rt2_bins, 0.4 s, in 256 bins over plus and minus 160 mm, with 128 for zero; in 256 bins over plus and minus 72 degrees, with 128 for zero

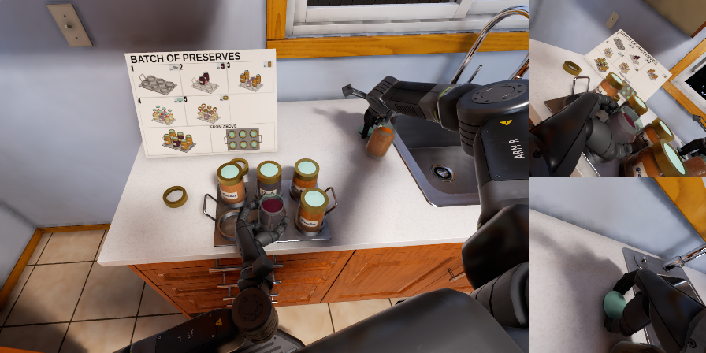R 579 -597 15, 0 0 -100, 64 -76 0, 51, tips 15 13 125, 24 79 125, 6 79 125, -10 41 65, -21 39 59. L 348 -148 69, 55 -81 -21, -83 -56 0, 59, tips 15 -10 124, 24 -83 125, 6 -84 125, -10 -40 62, -21 -39 57. Base. Head -20 50. Camera 64 -30 566, 61 -22 -76, -34 -94 0

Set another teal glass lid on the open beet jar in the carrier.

0 127 143 151 128 128 128 166 129 149 122 127 117 126 128 117 125 127 128 124 128 129 125 128 128 128 128 128 128 138 128 126 127 128 129 128 128 129 128 128 128 126 128 128 126 128 128 128 128 128
